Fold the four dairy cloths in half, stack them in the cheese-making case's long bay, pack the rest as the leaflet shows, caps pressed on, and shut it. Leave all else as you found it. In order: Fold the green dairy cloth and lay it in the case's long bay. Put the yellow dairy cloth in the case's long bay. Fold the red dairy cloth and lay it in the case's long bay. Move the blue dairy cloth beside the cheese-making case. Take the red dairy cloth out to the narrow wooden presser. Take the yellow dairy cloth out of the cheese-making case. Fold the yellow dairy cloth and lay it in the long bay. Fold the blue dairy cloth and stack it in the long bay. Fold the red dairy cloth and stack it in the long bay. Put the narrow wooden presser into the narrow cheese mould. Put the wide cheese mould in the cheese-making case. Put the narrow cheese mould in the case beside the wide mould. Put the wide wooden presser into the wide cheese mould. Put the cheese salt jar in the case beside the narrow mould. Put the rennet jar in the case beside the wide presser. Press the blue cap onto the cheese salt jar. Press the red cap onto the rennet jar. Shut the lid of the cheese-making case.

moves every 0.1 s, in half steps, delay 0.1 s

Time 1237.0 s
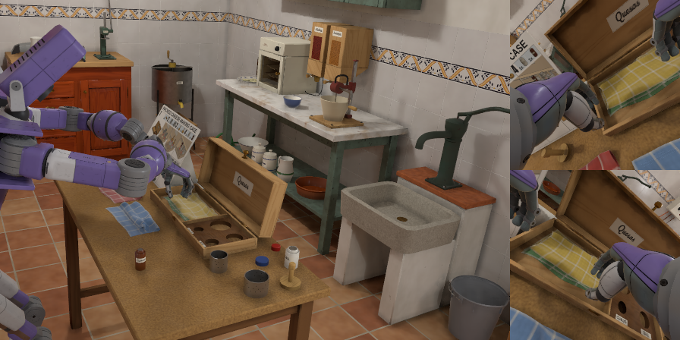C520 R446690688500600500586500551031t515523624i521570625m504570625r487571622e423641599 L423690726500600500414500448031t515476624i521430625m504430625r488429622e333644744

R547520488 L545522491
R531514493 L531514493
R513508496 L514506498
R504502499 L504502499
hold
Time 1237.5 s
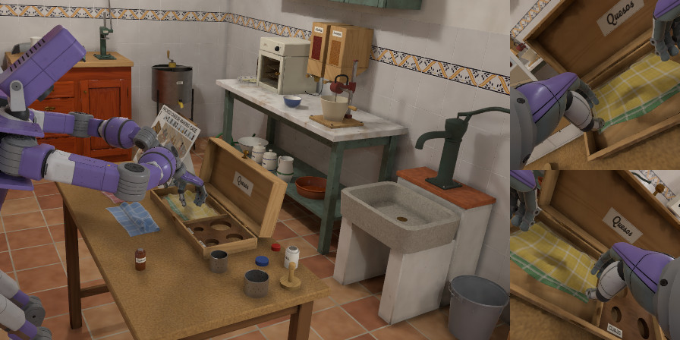C520 R457695685500600500586500551031t515523624i521570625m504570625r487571622e423642598 L434695723500600500414500448031t515476624i521430625m504430625r488429622e342646738

hold
R498506501 L501506502499502498500
R498514501501500498500 L501512502501502498500
R498524501503502495500 L501522502503502497500e496506501
R499528498503502495500e499510496 L502530499503502495500e496508501
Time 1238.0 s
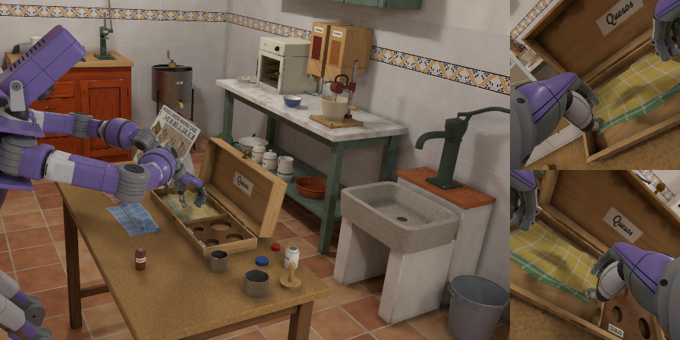C520 R457697685501600500586499551031t515523624i521570625m504570625r487571622e423643597 L434696723501600501414501449031t515476624i521430625m504430625r488429622e341647738

R499532498503502495500e497512497 L504532501502502493500
R500532500505502494500e496518499 L502534501503502495500
R500534500503502497500e496518499 L502532501503502495500
R500532500501502498500 L502532499
R500522500 L502524501
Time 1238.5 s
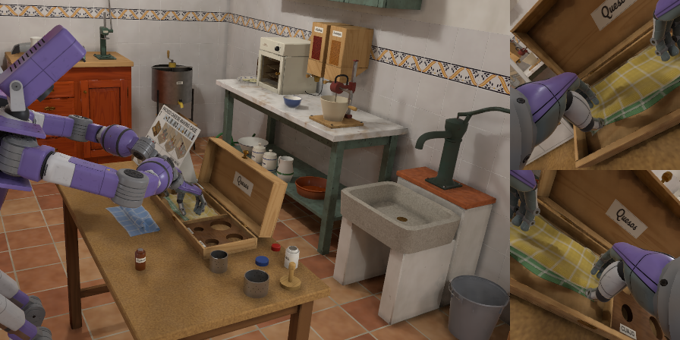C520 R457705685505600503587494549031t515523624i521570625m504570625r487571622e422647597 L435705724505600503413506451031t515476624i521430625m504430625r488429622e340650737

R500514500 L501514502
R502506499
hold
hold
R502502499496500507500 L502502501496500507500
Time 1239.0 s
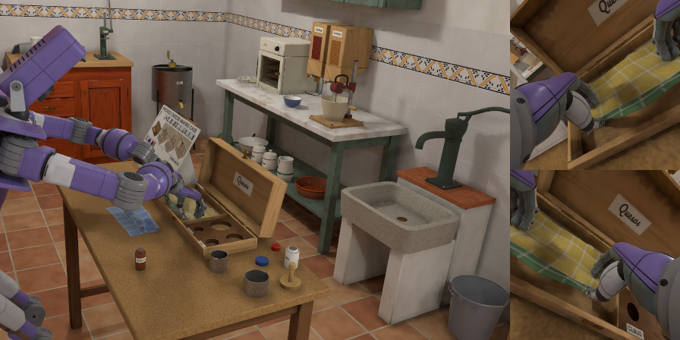C520 R457708685506600504587493549031t515523624i521570625m504569625r487571622e421649597 L435708724506600503413507451031t515476624i521430625m504430625r488429622e340652737

R502502501493500512500 L502504501493500512500
R502502501495500510500
hold
Rm500501501 L500500500499500502500m500499501
R500502500
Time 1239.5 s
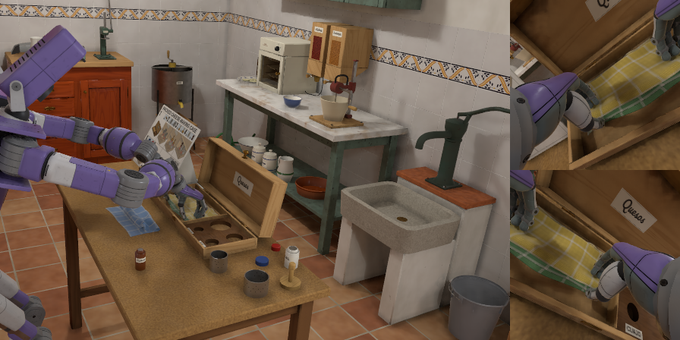C520 R457708685500600500587500549031t515523624i521570625m504569625r487571622e422648599 L435709724501600501413501451031t515476624i521430625m504430625r488429622e342651736

L502502499500500500500m499500501
Rm499501501
hold
Rt500503500i500498500m500498500r500497500 Lt500497500i500502500m500502500r500503500
R502502501t500505500i500496500m500495500r500494500 L502502501t500495500i500504500m500505500r500505500
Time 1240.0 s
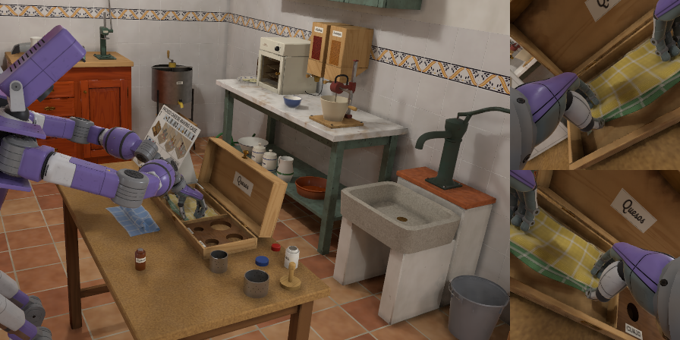C520 R457708685500600500587500549031t515524624i521570625m504569625r487571622e422648599 L436708724500600500413501451031t515476624i521430625m503431625r488429622e342651736

R505502503t500505500 L506502505t500495500i500504500
R507502504t500505500i500496500m500495500r500494500 L506502505t500495500i500504500m500505500r500505500
R507502504t500504500i500496500m500495500r500494500 L506502505t500495500i500504500m500505500r500505500
R507502504t500504500i500496500r500494500 L507502504i500504500m500505500r500505500
R507502504t500504500i500496500m500496500r500494500 L507500504t500495500i500504500m500505500r500505500
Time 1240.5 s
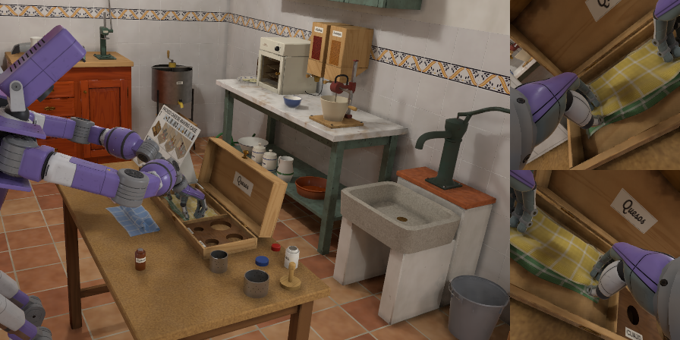C520 R458708686500600500587500549017t515530624i521563625m504562625r487562622e421648600 L437708725500600500413500451017t515469625i521437625m504438625r488437622e343651735

R506500505t500505500i500496501m500496501r500494500 L506500505t500495500i500504500m500505500r500505500
R506500505t500506500i500496501m500496501r500494500 L506500505t500494499i500504500m500505500r500505500
R505500503t500506499i500495500m500496500r500494500 L505500503t500494499i500504500m500505500r500505500
R502500501t499507499i500493499m500494499r500494499 L505500503t500493499i500505500m500505500r500505500
Rt499507499i500493499r500494499 L502500501i500505500m500505500r500505500
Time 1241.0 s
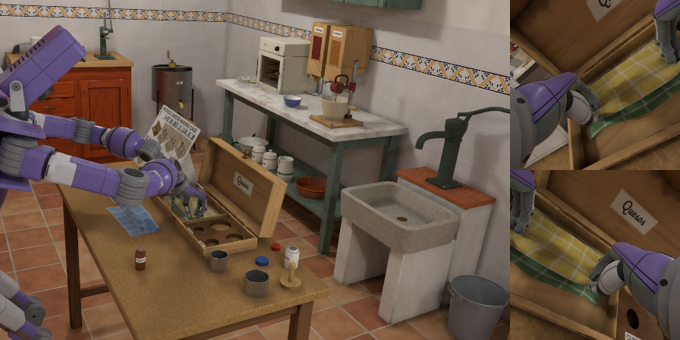C520 R460708687500600500587500549007t516534625i521557626m504556625r487553622e421648602 L438708725500600500413500451007t515465625i521442626m504444625r488445622e344651735

Ri500494500m500495500 Lt500494500i500506500m500505500r500505500
Rt500506500i500495500m500495500r500497500 L500500500t500497500i500507500m501506500r500505500
Rt500507500i500495499m500495500 Lt500498499i500509498m501506499r500505500
Rm500493499 Li500509498
Rt501517494i499491496m501495497 Lt501482494i499510496m500504497
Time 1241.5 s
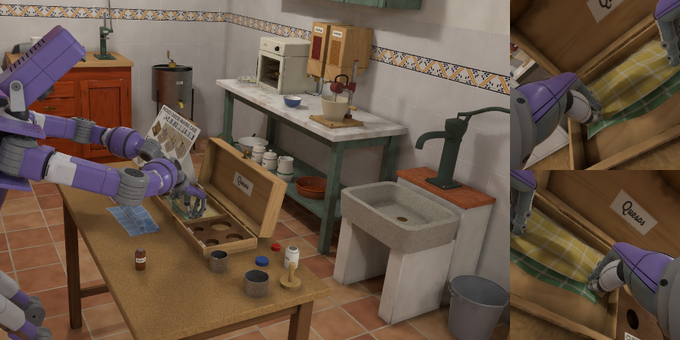C520 R460708687500600500587500549000t515537626i522551626m503552627r487547621e421648602 L438708726500600500413500451001t515465626i521447626m504451626r487452622e344651734

R502502499t503529488i498483493m501491495 Lt503469488i498515493m500505496
Rt504538480i497478489m502489493 Lt504464483i498517491m501507495
Rt505537481
Lt505471485
Rt504536482
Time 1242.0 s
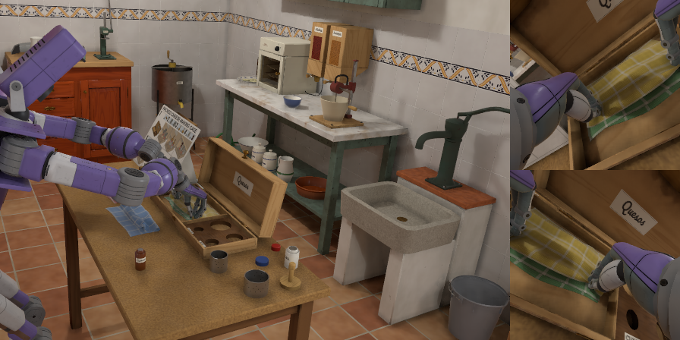C520 R460708687500600500587500549000t516539625i521550625m508550626r487547621e421648602 L438708726500600500413500451000t516455623i521448626m507453624r487453622e344651734

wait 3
L500498500
L500492500t502477488i498515493m498504497r500497500
L500484500t500496497i500498500m497492501r499489501
L498482499t499517502i500488500m498484502r499481501
L495486497t500521502i501484500m500479502r500480500
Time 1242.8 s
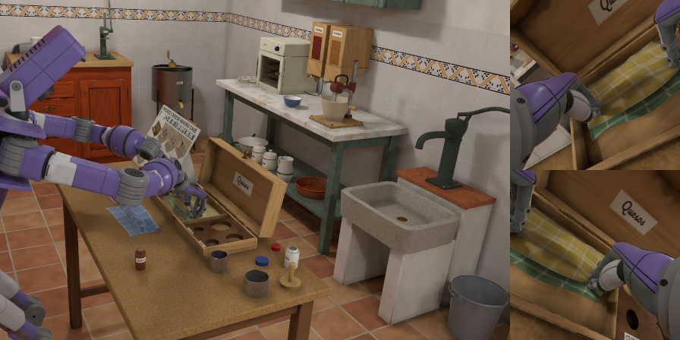C520 R460708687500600500587500549000t516539625i522550626m508550626r487547621e421648602 L438706725500600500413500451000t516454622i520445626m505450624r487447622e344650735

L493492498t500521502m499484501
L493496496i500492500m499491500r501493499
L493498496t500504500
L493500496
hold
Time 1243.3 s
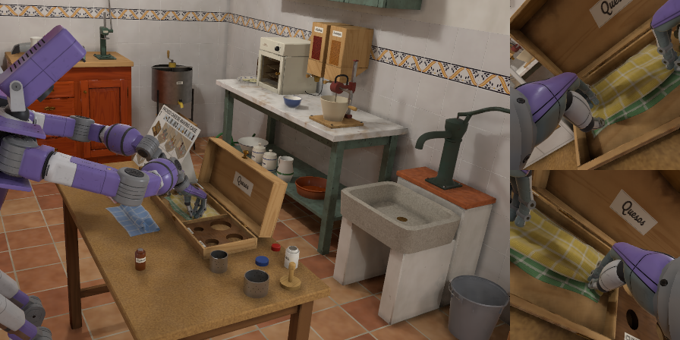C520 R460708687500600500587500549000t516539625i522550626m508550626r487547621e421648602 L436704724500600500413500451031t515476625i521430626m504430625r488430622e343650736

hold
hold
L500504500
L500508500
L500512500501500498500
L500514500503500495500
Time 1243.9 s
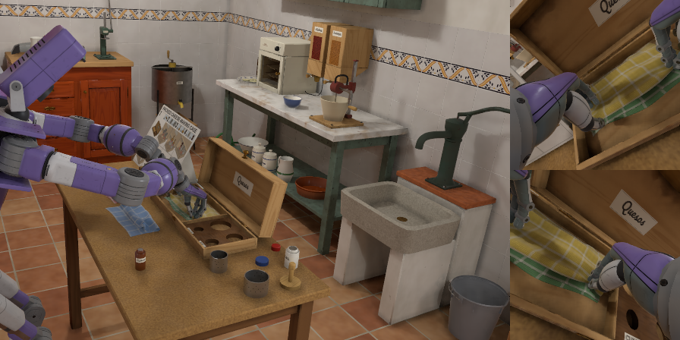C520 R460708687500600500587500549000t516539625i522550626m508550626r487547621e421648602 L436705724500600500413501451031t515476625i521430626m504430625r488430622e342650736

L498516501503500495500
L498516501
L500512500501500498500
L500508500
hold
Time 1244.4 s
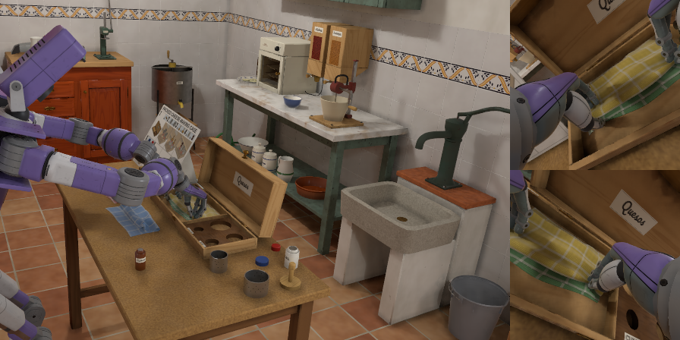C520 R460708687500600500587500549000t516539625i522550626m508550626r487547621e421648602 L436708724504600502413504451031t515476625i521430626m504430625r488430622e341652736

hold
L502502501t500495500i500505500m500503500r500503500
L507502504t500493500i500507500m500505500r500505500
L507502504r500505500
L507502504t500494499i500508499m500505500r500505500e506492498
L507502504t500494499i500508499m500505500r500505500
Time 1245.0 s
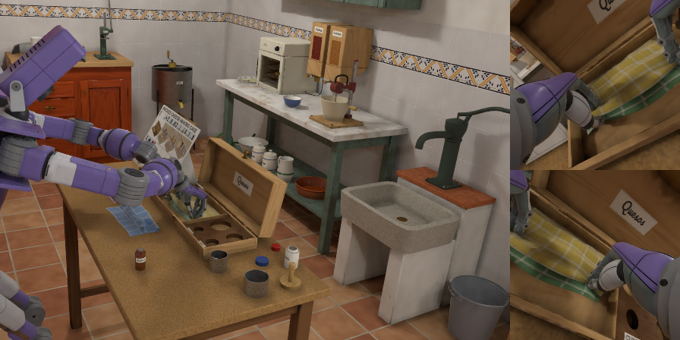C520 R460708687500600500587500549000t516539625i522550626m508550626r487547621e421648602 L437709725504600502413505451021t515472625i521435626m504435625r488434622e342653736

L507502504r500505500
L506502505t500496500i500505500m500504500r500505500
L506502505t500496500i500505500m500504500r500505500
Lt499496500i500505500m500504500r500505500
L503502503t499494499i500506499m500505500r500505500
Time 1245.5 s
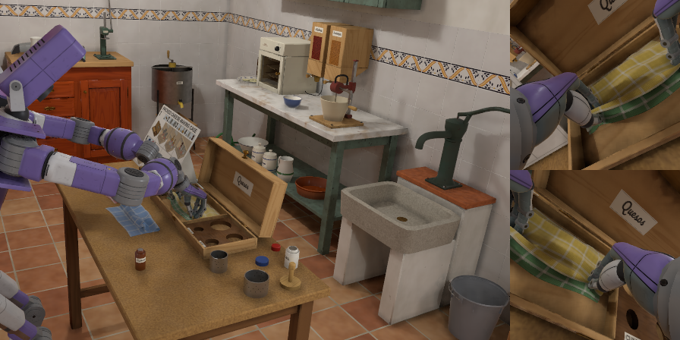C520 R460708687500600500587500549000t516539625i522550626m508550626r487547621e421648602 L438708726504600502413504451011t516468625i521444626m504441625r488441622e343651735

Lt499498499i500507499m500505500r500505500
Lm500505500r500505500
Li500507499m500505500r500505500
Lm500506499r500505500
Lm501506499r500504500
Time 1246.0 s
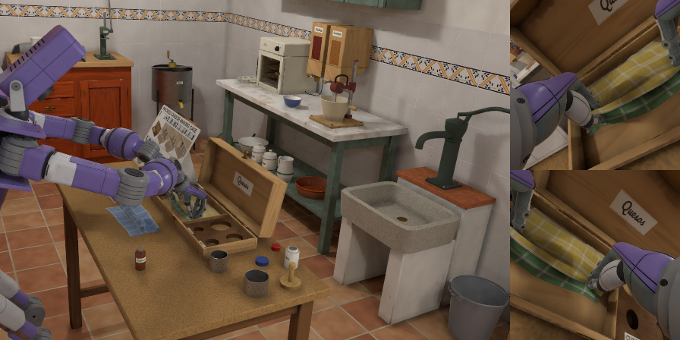C520 R460708687500600500587500549000t516539625i522550626m508550626r487547621e421648602 L439708726504600502413505451007t515470625i521449626m503446626r488449622e343651735

Li499501499m501506499
Lt501483496i499508497m501504498
Lt502471490i498514494m501507496
Lt504462484i498518491m501510494
hold
